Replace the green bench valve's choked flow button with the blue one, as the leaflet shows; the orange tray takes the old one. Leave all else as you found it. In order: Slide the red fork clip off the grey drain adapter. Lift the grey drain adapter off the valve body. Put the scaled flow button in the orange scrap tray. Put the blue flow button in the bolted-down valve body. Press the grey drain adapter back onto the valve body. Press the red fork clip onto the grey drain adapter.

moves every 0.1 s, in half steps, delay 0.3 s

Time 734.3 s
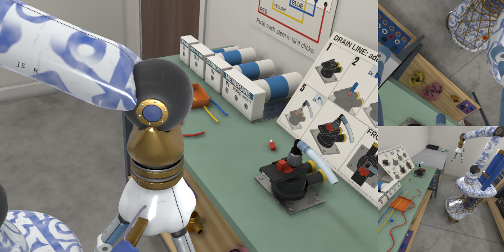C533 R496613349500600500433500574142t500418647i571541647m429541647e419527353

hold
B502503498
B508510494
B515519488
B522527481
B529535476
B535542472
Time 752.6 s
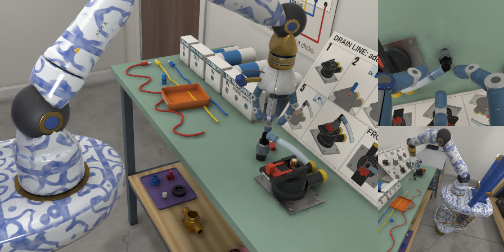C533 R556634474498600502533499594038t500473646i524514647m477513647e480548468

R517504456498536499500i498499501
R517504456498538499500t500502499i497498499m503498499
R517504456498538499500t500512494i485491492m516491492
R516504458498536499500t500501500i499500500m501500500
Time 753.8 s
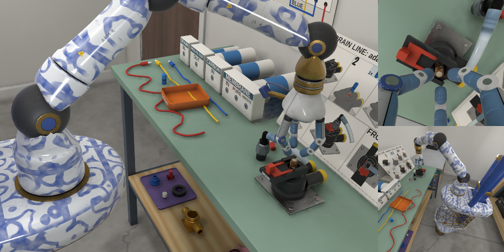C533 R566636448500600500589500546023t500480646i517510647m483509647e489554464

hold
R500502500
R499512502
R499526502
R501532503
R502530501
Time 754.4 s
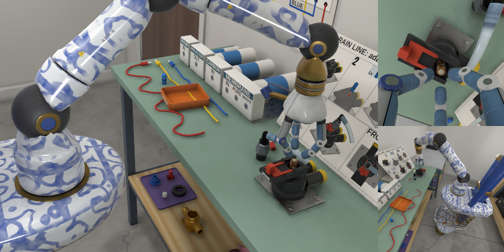C533 R567636448500600500589500545024t500480647i517510647m483509647e489554463

R500518500
hold
Rt500505500i496498500m504498500
hold
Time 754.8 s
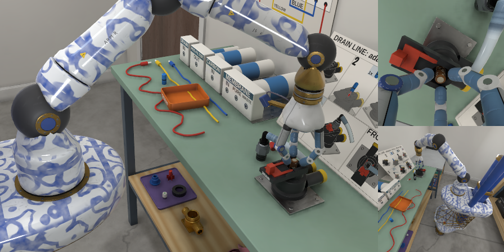C533 R567642448500600500589500545024t500480647i517510647m483509647e491556464

Rt500505500i496498500m504498500
Rt500505500i497498501m504498500
Rt500505500i498498501m504498500
Rt500502499i499499499m502499499
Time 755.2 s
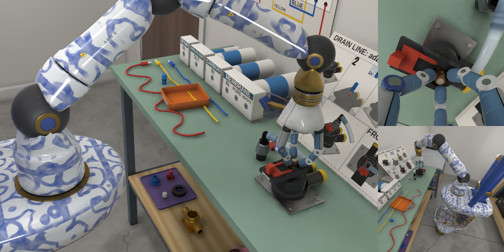C533 R567642448500600500589500545018t500484647i515509646m485508647e491556464

Rt500505497i495496496m507496496
Rt500508495i491494494m510494493
Rm510494494
Ri491495495
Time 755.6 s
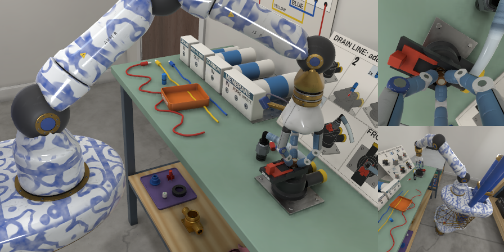C533 R567643448500600500589500545012t500486647i512508647m487507647e491556464

hold
hold
R500484500
R499466502
R498442503
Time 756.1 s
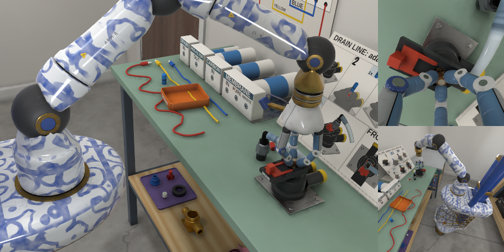C533 R567643448500600500589500545011t500487646i512507645m488507646e491556464

R495428508
R486438525
R475462546
R461482570e460480531
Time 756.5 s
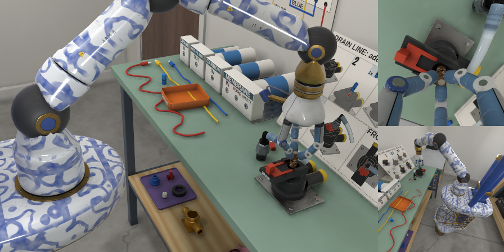C533 R566634448500600500589500545011t500487646i512507645m488507646e488552463

R450494587e451480538
R446498594e448480535
R446498594i490496495m509494495
R445500595
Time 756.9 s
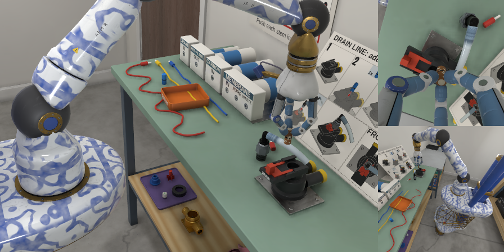C533 R561627457500600500589500545011t500487646i512507645m488507646e482549466

R446500594
R446500594
R445500595
R447500595e462500528
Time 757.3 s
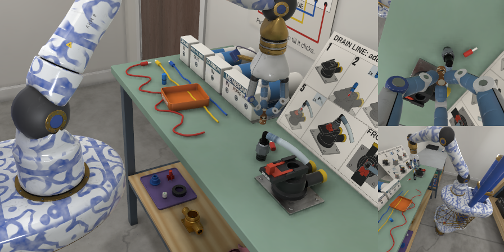C533 R550627477501600500589500545011t500487646i511507645m488507646e471545473

R447498595e465502532
R447498595
R446500594
R445500595502500501500
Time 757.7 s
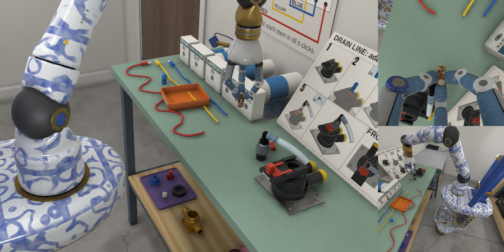C533 R538627498500600500589500545011t500487646i511507645m488507646e462543478

R445500595
R446500594
R445502595e474522536
R447510592
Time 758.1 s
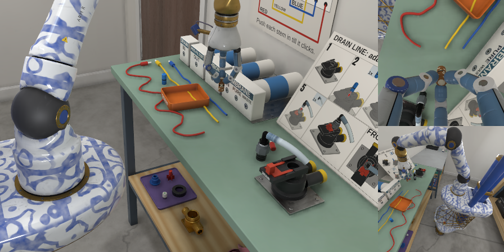C533 R525627520500600500589500545011t500487646i511507645m488507646e454545486

R449522589
R458546575
R467562557
R479558539
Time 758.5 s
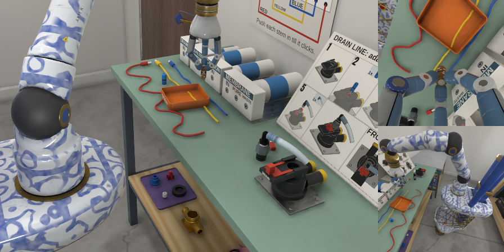C533 R515628538500600500589500545011t500487646i511507645m488507646e450549491

R490542519m510496495
R497522505
hold
hold
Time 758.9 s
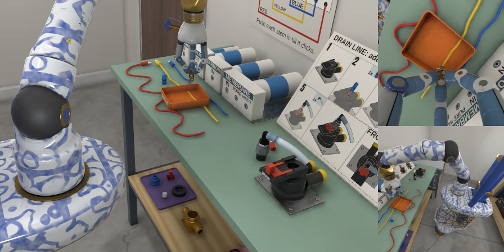C533 R507639551500600499589501545011t500487646i511507645m488507646e449555499

hold
R500516500
R500534500
R500548500
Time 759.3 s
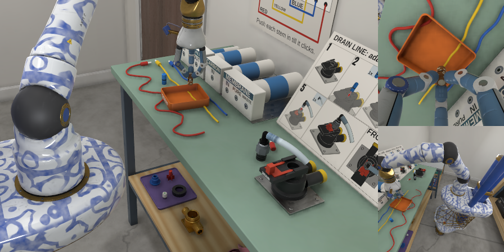C533 R507641552500600500589500545011t500487646i511507645m488507646e449556499

R500552500
R501546498
R500534500e497514512
R498520499
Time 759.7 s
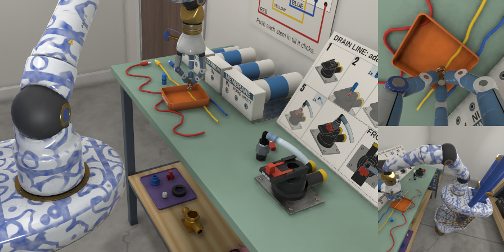C533 R507648552499600500589500545011t500487646i511507645m488507646e450558501

Rt500505497i493496496m507496496
R501500498t500502499i497499499m503499499
Rt500499500i501500500m499500500
Rt500499500i501501500m499501500
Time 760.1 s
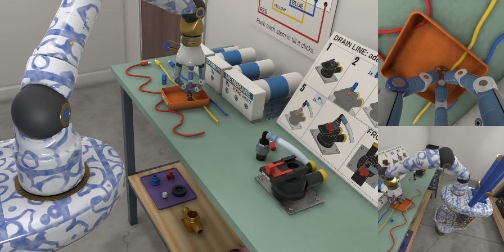C533 R507655552500600500589500545011t500487646i511507645m488507646e450561503

Rt500498500i502501500m499501500
Rt500498500i502501500m498501500
Rt500493500i505503500m495503500
Rt500492500i506503500m494503500
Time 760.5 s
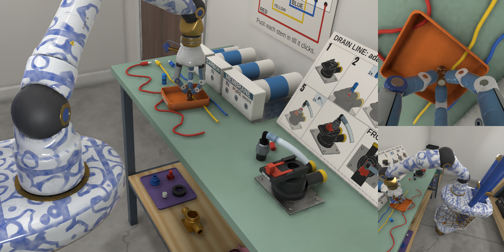C533 R507655552500600500589500545014t500486646i513508646m487508646e450561503

Ri505503501
Rm497501500
Ri502501501
hold
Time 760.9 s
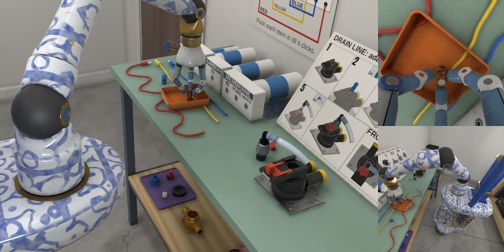C533 R507656552500600500589500545024t500480646i517510645m483510646e450561503

hold
R500486500
R499472502
R495460508t500499501
R486460517t500498501i502500500m498501501
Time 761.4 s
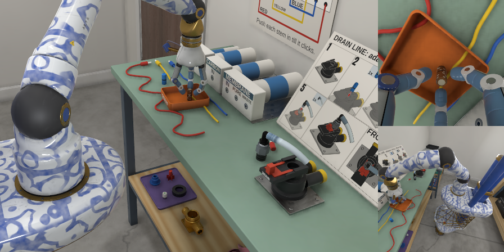C533 R507655552500600500589500545031t500477646i520512647m480511646e450561503

R473472537
R460488557t500499500
R451496575
R447498580
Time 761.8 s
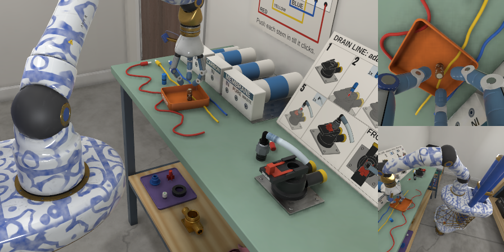C533 R505647554500600500589500545033t500476647i521512647m479512647e449559502

R445500581
R449502574
R463500557
R478500533
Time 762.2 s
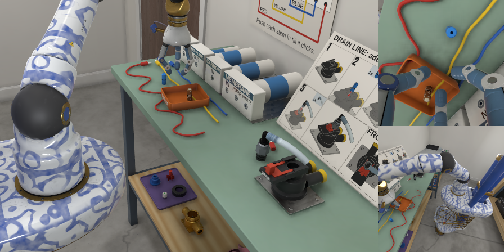C533 R493646572500600499589500545034t500475647i522512647m478512647e446567508

R490500515
R497500505
hold
hold
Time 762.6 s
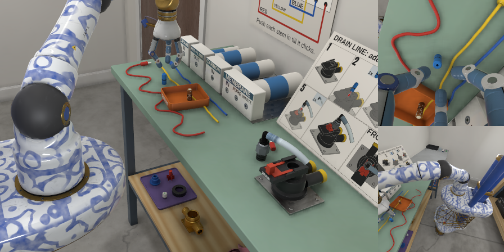C533 R487647581500600500589500545034t500475647i522512647m478512647e446573512

R495508497
R490518493e478498500
R490530493501500498500e479500503
R492536495
R495534497
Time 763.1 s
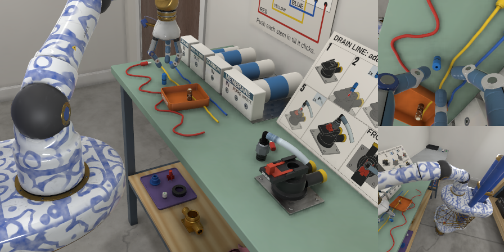C533 R487647581500600500589500545034t500475647i522512647m478512647e446573512

R498526499
R500514500
hold
R500500500
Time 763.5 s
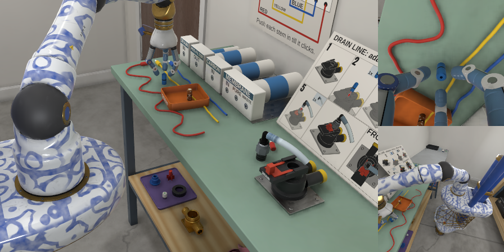C533 R485654579500600500589500545034t500475647i522512647m478512647e442573512

Rt500503500i497499500m503498500
Rt500506500i495498500m505497500
Rm505497500
Rt500506500i496497500m505497500
Rt500506500i496497500m505497500
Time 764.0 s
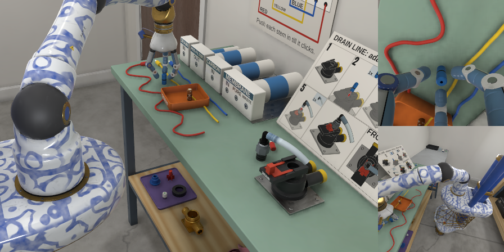C533 R485656579500600500589500545033t500476647i522512647m479512647e442574513

Rt500506500i496497500m505497500
Rt500506500i495498500m506497500
Rt500506500i495498500m506497500
Rt500502499i498499499m503498498
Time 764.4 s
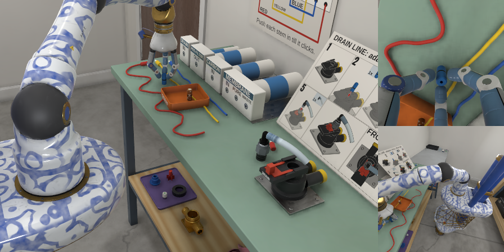C533 R485656579500600500589500545019t500483647i516509647m485508647e442574513

Rt500504497i493496496m507496495
Rt500507495i489493493m511494493
Rt500509495i488493493m512494493
Ri489494494m511494494
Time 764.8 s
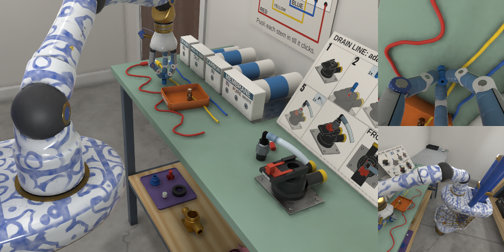C533 R485656579500600500589500545012t500487647i514508647m488507648e442574513

Rt500508496
hold
hold
R500482500
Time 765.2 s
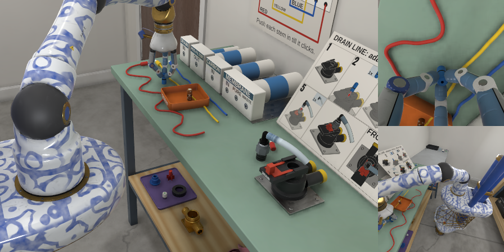C533 R485656580500600500589500545010t500488646i513507646m489506646e442574513

R500462500
R498432499
R499410497
R504400493
R511408483
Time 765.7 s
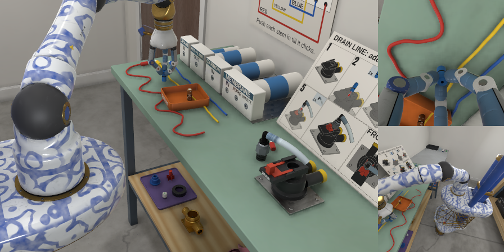C533 R485652580500600501589499545010t500488646i513507646m489506646e443573512

R522432462
R536456442
R549480422e496452466
R555494409
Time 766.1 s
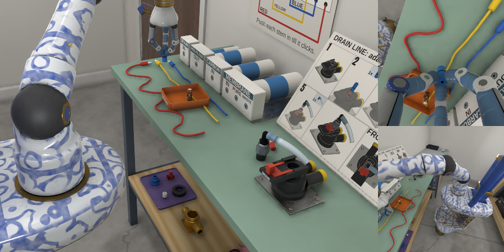C533 R486633578500600501589499545010t500488646i513507646m489506646e444566508

R557498406
R558500404
R558500404
R558500404
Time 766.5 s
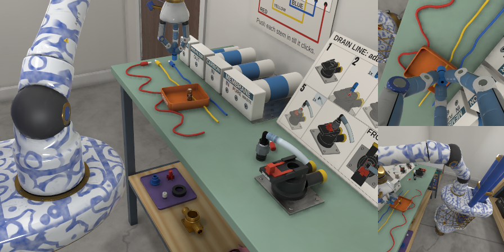C533 R495627563500600501589499545010t500488646i513507646m489506646e443555500

R558500404
R559500407e519482472
R557498406e521486475
R557498406
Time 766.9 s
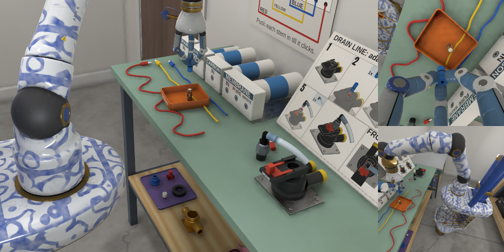C533 R508628542500600501589499545010t500488646i513507646m489506646e447547491

R559500403
R559500403i489493493m511495494
R558500404
R560500405
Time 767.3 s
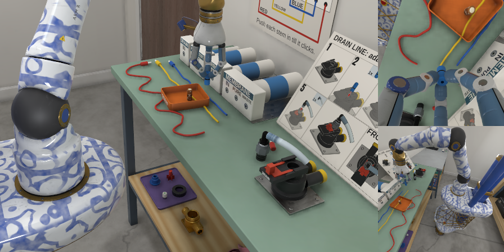C533 R520628522500600501589499545010t500488646i513507646m489506646e451543484

R560500405e537504484
R558500404
R557498406
R558498404
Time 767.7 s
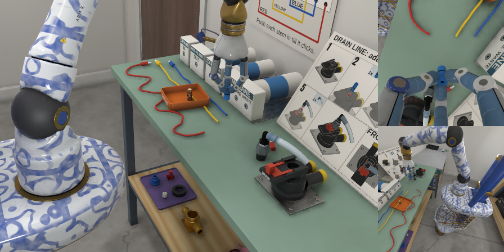C533 R533628502500600501589499545010t500488646i513507646m489506646e459541478

R558500404
R557500406
R557500406e554524480
R557502406e555528479
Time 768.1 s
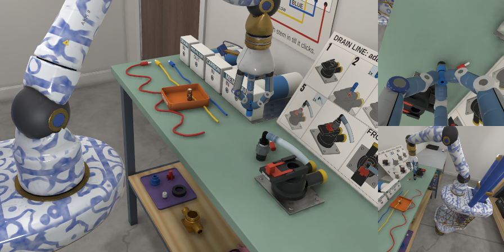C533 R546628481500600501589499545010t500488646i513507646m489506646e468543473

R556508410e557528471
R550514416
R537522440498500499500
R519524467
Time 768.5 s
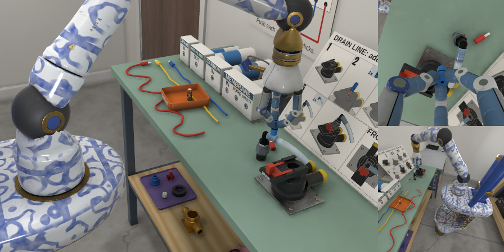C533 R560628459500600501589500545010t500488646i513507646m489506646e482549466

R508514488t500506497i490495495m508496496
Rt500505498i492496496m507497497
R500500500
Rm507496496
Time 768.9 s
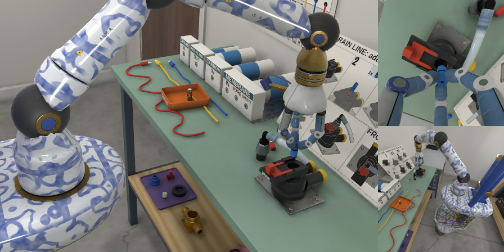C533 R566632448500600500589500545010t500488646i513507646m489506646e488553463

R500502500
R503514499
R503528499499500502500
R503534499
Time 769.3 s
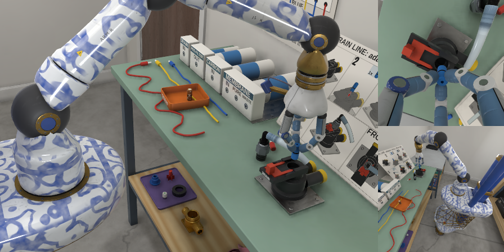C533 R566633447500600500589500545011t500488646i513507646m489506647e488553463

R501530498
R501528498
R500524500
R500514500
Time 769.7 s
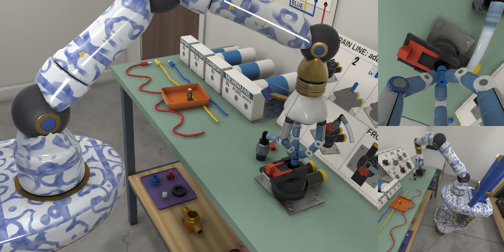C533 R567638447500600500589501545011t500488646i513507646m489506646e490555463

Rt500504498i493497497m505498498
R499500502t500501499i498499499m502499499
R499498502t500499500i501500500m499500500
Rt500499500i501500500m499501500
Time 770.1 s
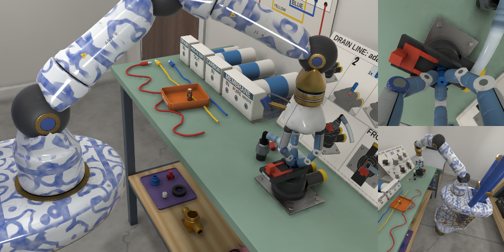C533 R567642447500600500589501545011t500488646i513507646m489506646e491556464

Rt500498500i501501500m499501500
Rt500498500i502501500m498501500
Rt500497500i503502500m497502500
Rt500497500i502501500
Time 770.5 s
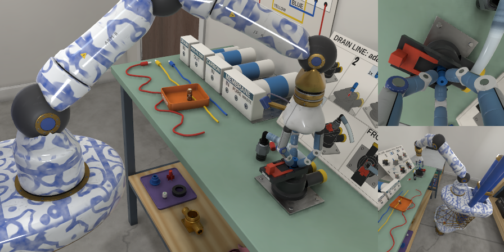C533 R567642447500600500589500545014t500486647i515508646m488507647e491556464

Ri499500500
Ri499500500m498501500
Ri499499500m498501500
hold
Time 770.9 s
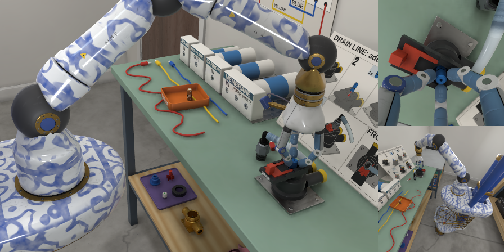C533 R567642447500600500589500545019t500483647i517509646m486508647e491556464

R499498502
Rm500499500
R499498502m501500500
Ri500501500m501500500
hold
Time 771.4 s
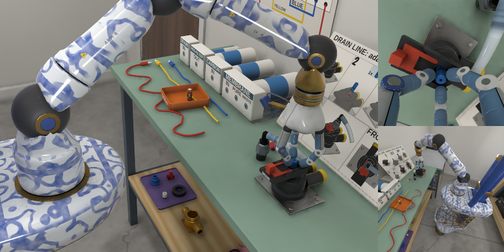C533 R567642448500600500589500545020t500482647i516508646m484509647e491556464

R500498500
hold
Rm499500500
hold
Rt500497500i502502500m497501500
R500492500502496501500t500491500i507504500m493504500
R499484502502490501500t500487500i512507500m489507500
R498474506500480500500t500489500
R495468511500470500500m494504500
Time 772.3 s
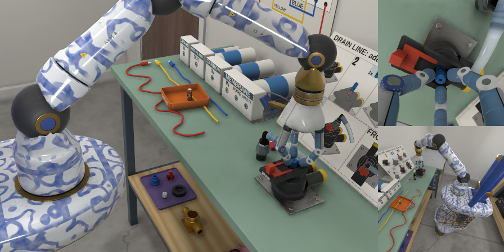C533 R567642448500600500589500545022t500481647i516509646m483509646e491556464

R490472522502466501500
R486482536502464501500
R484494547502462501500e483490515
R480500552502462501500
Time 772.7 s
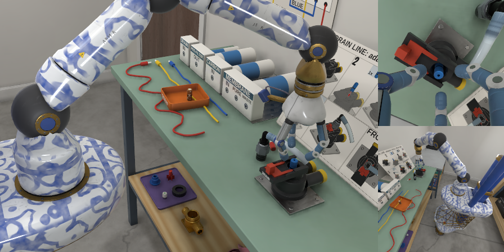C533 R566636450499600500580500559048t500468647i528516646m473516647e488553462

R478504555502462501500
R477504557502464501500
R480502556502464501500
R481502554502464501500
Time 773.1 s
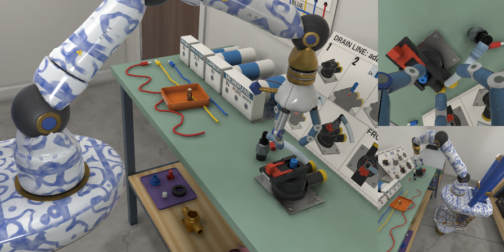C533 R562635460499600501561500579049t500467647i528516646m472516647e485550465

R480504552502464501500
R481504547502468501500
R487502534502476501500
R493500522502486501500
